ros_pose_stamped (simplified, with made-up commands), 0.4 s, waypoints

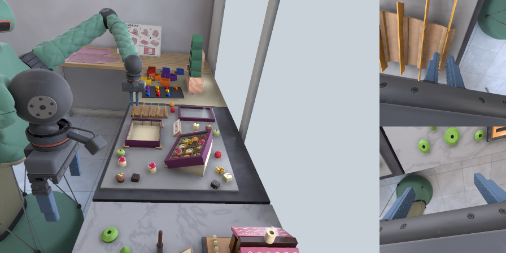R 545 -564 1052, 0 0 -100, 0 -100 0, 110. L 573 215 886, 1 0 -100, -100 1 -1, 14. Base. Camera 745 -923 1428, 10 86 -50, 99 -6 9
right_pose: {position: {x: 0.5447, y: -0.5639, z: 1.0517}, orientation: {x: -1.000, y: 0.000, z: 0.001, w: 0.001}}
right_gripper: {position: 0.1100}
left_pose: {position: {x: 0.5734, y: 0.2145, z: 0.8864}, orientation: {x: -0.705, y: 0.709, z: -0.001, w: 0.003}}
left_gripper: {position: 0.0142}
base: {forward: 0.0000, left: 0.0000, turn_left: 0.000}

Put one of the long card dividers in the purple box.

right_pose: {position: {x: 0.5448, y: -0.5638, z: 1.0516}, orientation: {x: -1.000, y: 0.000, z: 0.000, w: 0.000}}
left_pose: {position: {x: 0.5739, y: 0.2143, z: 0.8694}, orientation: {x: -0.705, y: 0.709, z: -0.002, w: -0.001}}
base: {forward: -0.0001, left: -0.0001, turn_left: 0.000}
